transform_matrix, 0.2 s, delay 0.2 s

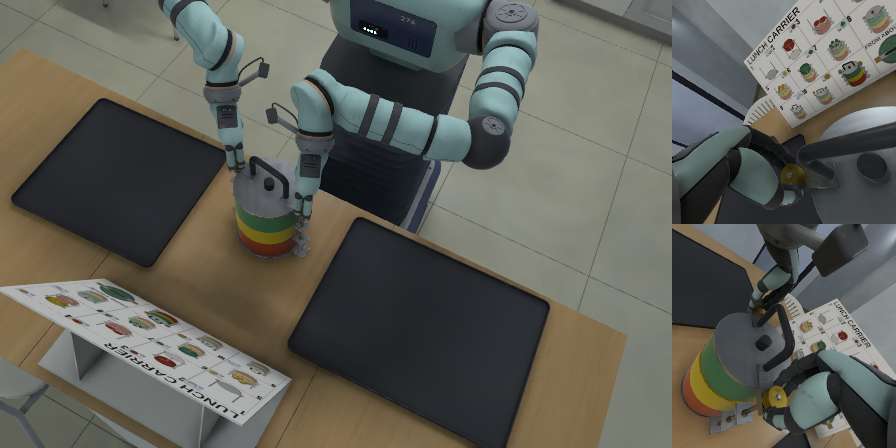R 549 -151 185, 0 0 -100, 85 52 0, 22, tips 13 24 104, 20 59 105, 5 58 105. L 586 7 186, 0 1 -100, -93 -38 0, 22, tips 13 -23 105, 20 -57 106, 6 -58 106. Base. Camera 1118 222 1125, -48 -13 -87, -40 91 8
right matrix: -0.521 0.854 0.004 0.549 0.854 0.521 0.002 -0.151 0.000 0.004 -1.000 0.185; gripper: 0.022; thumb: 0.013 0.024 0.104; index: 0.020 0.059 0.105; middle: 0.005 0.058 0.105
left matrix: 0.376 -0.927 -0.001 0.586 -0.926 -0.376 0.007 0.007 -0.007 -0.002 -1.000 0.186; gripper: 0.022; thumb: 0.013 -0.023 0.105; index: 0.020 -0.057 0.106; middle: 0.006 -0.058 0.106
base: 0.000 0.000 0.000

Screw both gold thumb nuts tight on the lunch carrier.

right matrix: -0.020 1.000 -0.006 0.548 1.000 0.020 0.000 -0.150 0.001 -0.006 -1.000 0.186; gripper: 0.005; thumb: 0.014 0.040 0.099; index: 0.019 0.050 0.103; middle: 0.005 0.050 0.103
left matrix: -0.368 -0.930 -0.003 0.586 -0.930 0.368 0.002 0.008 0.000 0.004 -1.000 0.186; gripper: 0.005; thumb: 0.014 -0.040 0.100; index: 0.019 -0.046 0.103; middle: 0.005 -0.046 0.102
